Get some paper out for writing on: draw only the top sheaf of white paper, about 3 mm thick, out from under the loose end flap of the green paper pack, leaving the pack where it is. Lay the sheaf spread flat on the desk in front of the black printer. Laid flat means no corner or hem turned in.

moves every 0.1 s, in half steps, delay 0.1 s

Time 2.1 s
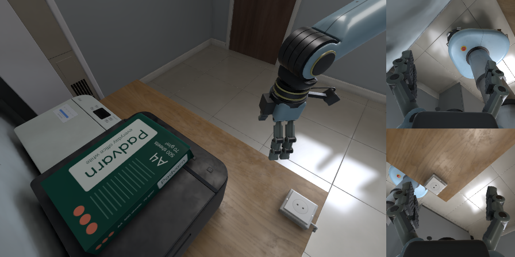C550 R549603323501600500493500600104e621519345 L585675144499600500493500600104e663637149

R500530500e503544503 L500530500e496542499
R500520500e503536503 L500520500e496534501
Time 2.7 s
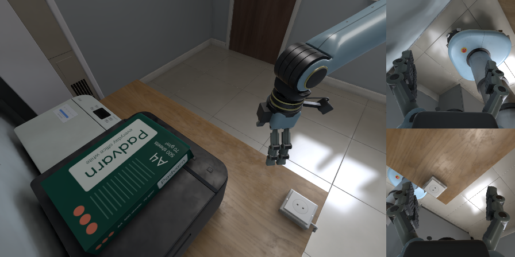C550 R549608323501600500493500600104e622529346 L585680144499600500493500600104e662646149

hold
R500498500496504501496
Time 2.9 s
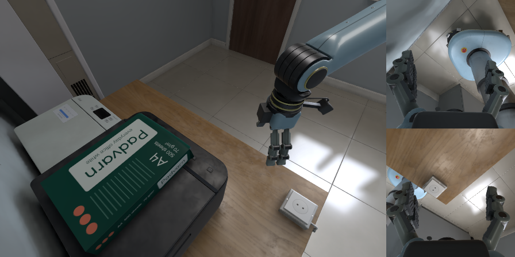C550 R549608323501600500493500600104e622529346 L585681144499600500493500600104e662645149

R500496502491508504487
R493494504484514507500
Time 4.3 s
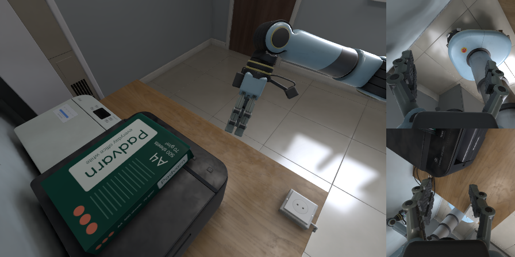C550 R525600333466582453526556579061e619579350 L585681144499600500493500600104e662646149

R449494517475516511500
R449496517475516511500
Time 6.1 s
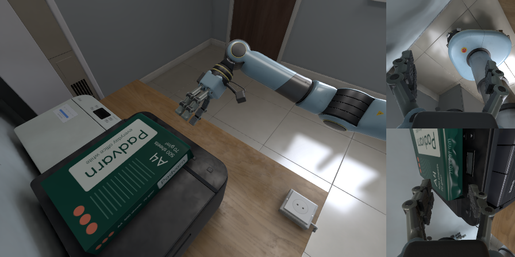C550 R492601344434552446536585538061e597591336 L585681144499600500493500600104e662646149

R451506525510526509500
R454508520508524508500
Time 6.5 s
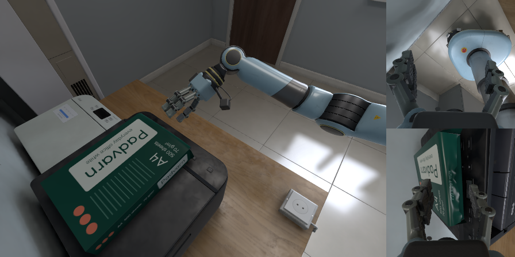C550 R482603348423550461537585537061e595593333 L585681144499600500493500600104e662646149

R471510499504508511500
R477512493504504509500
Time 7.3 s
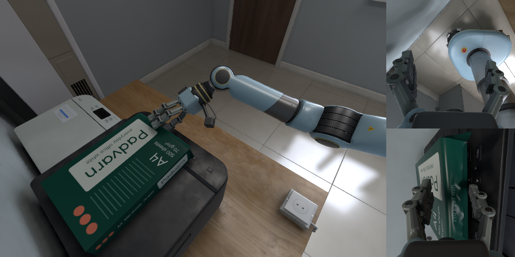C550 R472608341418546465533587538061e590597327 L585681144499600500493500600104e662646149

R494490490
R499482498
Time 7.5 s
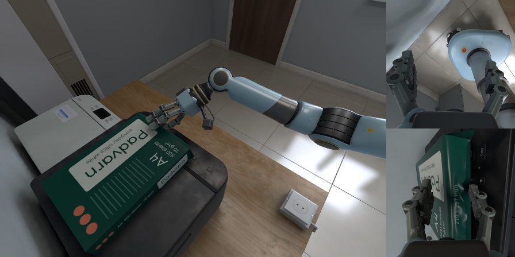C550 R472608340418546465533587538061e589597327 L585681144499600500493500600104e662646149

R500472500
R502466500
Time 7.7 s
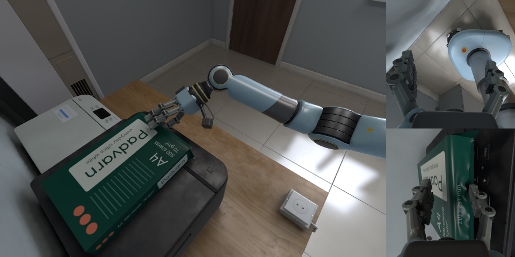C550 R472605340418546466533587538061e589596327 L585681144499600500493500600104e662646149

R500464500
R499464498
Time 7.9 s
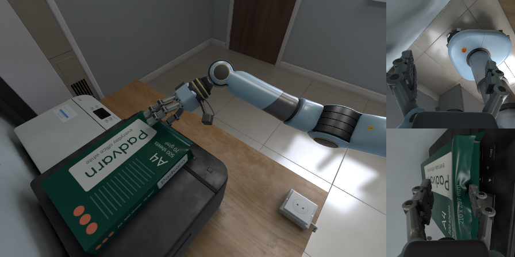C550 R472601340418546466533587538061e588595327 L585681144499600500493500600104e662646149

R494464492
R487466485
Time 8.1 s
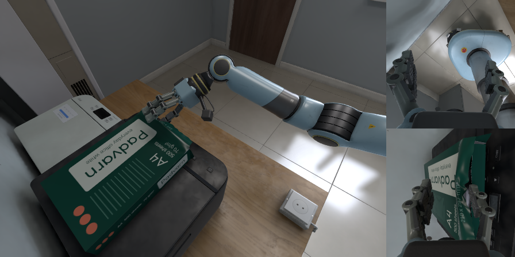C550 R471597340418546466533587538061e587594327 L585681144499600500493500600104e662646149

R479474475
R474482469
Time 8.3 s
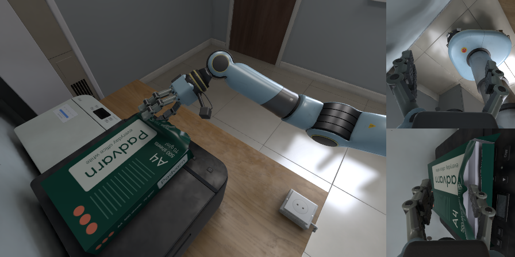C550 R469594337418546466533587538061e584592325 L585681144499600500493500600104e662646149

R473490467
R472496469
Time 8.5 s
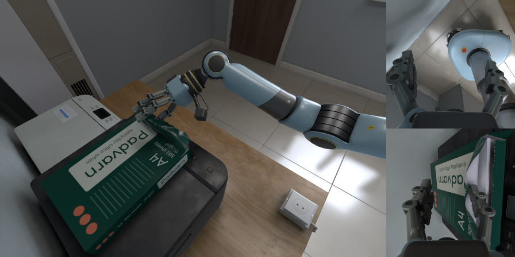C550 R466593334418546465533587538061e582592323 L585681144499600500493500600104e662646149

R474500469
R479502475
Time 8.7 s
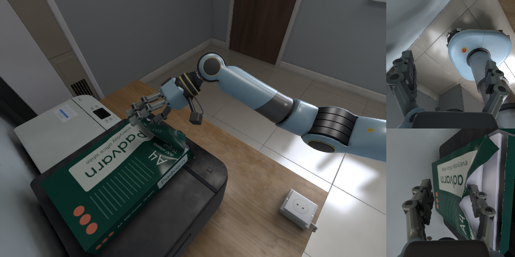C550 R463593330418546466533587538061e579592320 L585681144499600500493500600104e662646149

R494502492
R510500509
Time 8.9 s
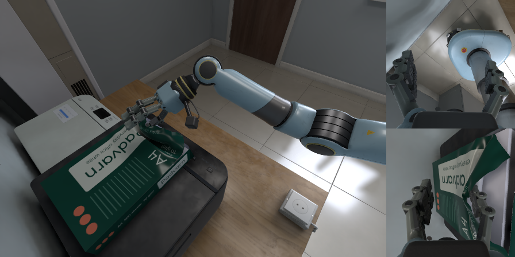C550 R462594329418546466533587538061e578592319 L585681144499600500493500600104e662646149

R526498529
R537498542500500500490
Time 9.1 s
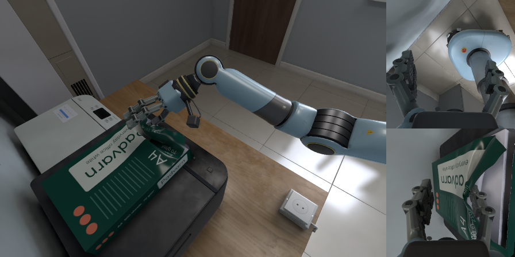C550 R464594332418546466533587538061e581592321 L585681144499600500493500600104e662646149

R544502549
R543510553500500500475
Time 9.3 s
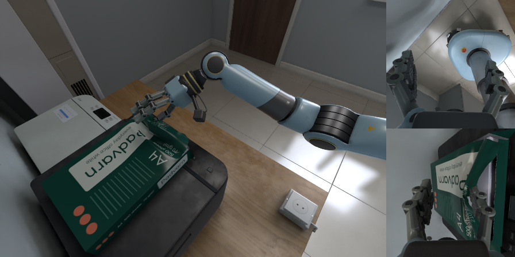C550 R469594337418546466533587538054e585592325 L585681144499600500493500600104e662646149

R539514552
R534518547500498500477
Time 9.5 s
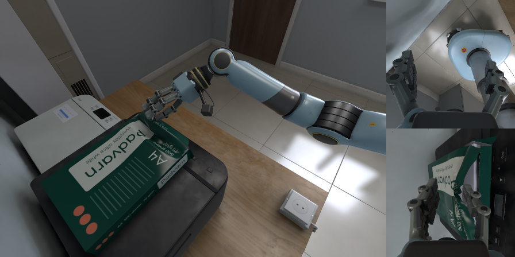C550 R473595343418546466533587538036e588592329 L585681144499600500493500600104e662646149

R525522541
R517524533500500500484
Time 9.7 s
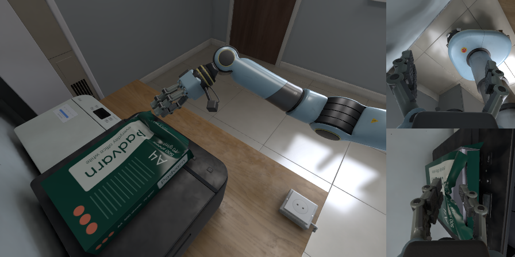C550 R476598348418546465532587538020e590592331 L585681144499600500493500600104e662646149

R511522523
R507522514
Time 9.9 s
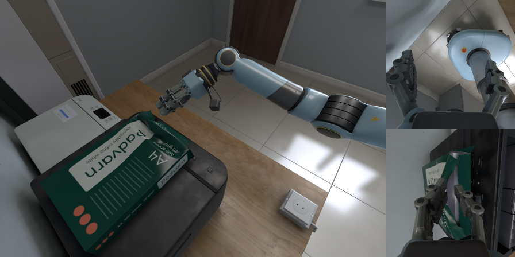C550 R477600351418546465532587538014e591592332 L585681144499600500493500600104e662646149

R501522506
R498524500
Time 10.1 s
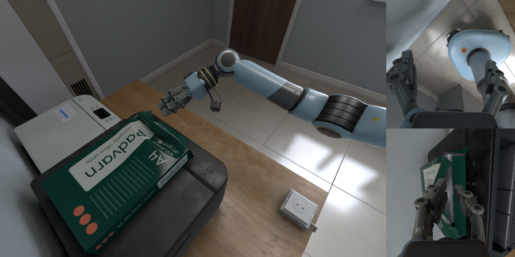C550 R478603351418546465532587538014e591592332 L585681144499600500493500600104e662646149

R497516495
hold
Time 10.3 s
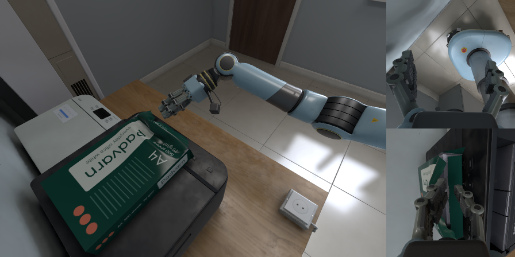C550 R477605351418546465532587538014e591593331 L585681144499600500493500600104e662646149

hold
R502498500
hold
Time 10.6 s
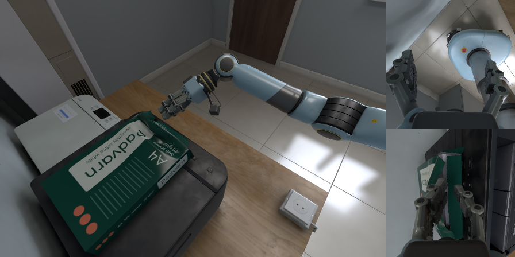C550 R477605351418546465532587538014e591593331 L585681144499600500493500600104e662646149

hold
hold
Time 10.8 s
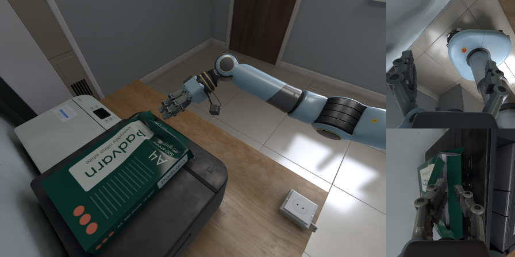C550 R477605351418546465533587538014e591593331 L585681144499600500493500600104e662646149

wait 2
R489498487
R479500475
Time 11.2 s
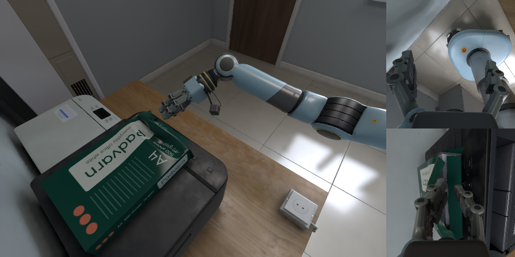C550 R476605350418546465532587538014e591593330 L585681144499600500493500600104e662646149

R477502474
R484500480
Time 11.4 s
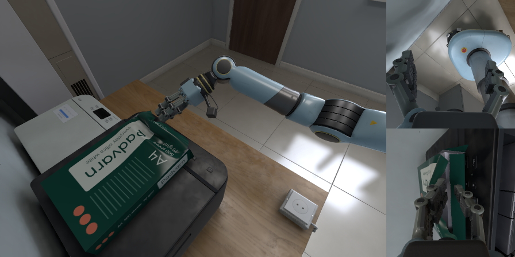C550 R474605348418546465533587538014e590593329 L585681144499600500493500600104e662646149

R487500485
R489500485
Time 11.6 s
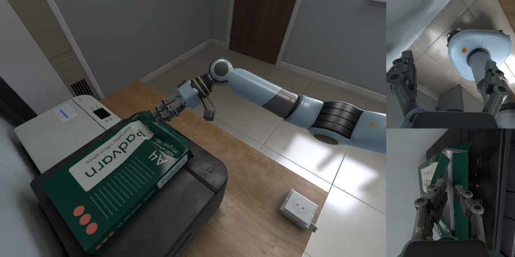C550 R473605346418546465533587538014e588594328 L585681144499600500493500600104e662646149

R489500487
R492500490
